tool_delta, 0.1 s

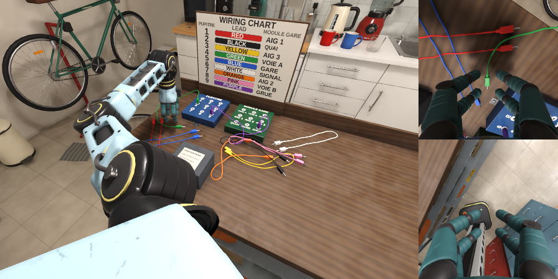R 431 336 -205, 0 100 0, 18 0 -98, 25, tips 19 -20 131, 19 20 131, -19 20 131, -19 -20 131. L -154 467 632, -1 100 0, 0 0 100, 25, tips 19 21 132, 19 -21 131, -19 -20 131, -19 21 131. Base. Head 66 44. Camera 532, 0 69 72, 100 0 0

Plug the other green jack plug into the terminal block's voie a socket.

R500500500500500500499t500500500i500501500m500500500r500500500 L500499511500499499501t500500500i500500500m500499500r500500500 B500500500 E499500
